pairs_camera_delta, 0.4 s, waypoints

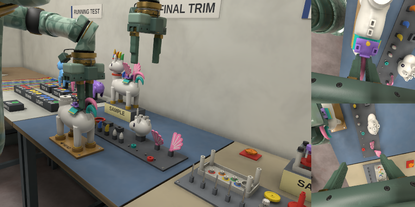R -29 -129 691, -8 96 26, 68 -14 72, 76. L -211 1 713, -4 97 22, 67 -14 73, 11. Base. Camera 355, 8 -96 -25

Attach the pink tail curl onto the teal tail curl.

R: position x=+0 y=-1 z=+0 | L: position x=+0 y=-3 z=-2 rotation rx=+0.5 ry=+0.0 rz=+0.2 grip=-11 | base forward=+0 left=+0 turn_left=+0.0
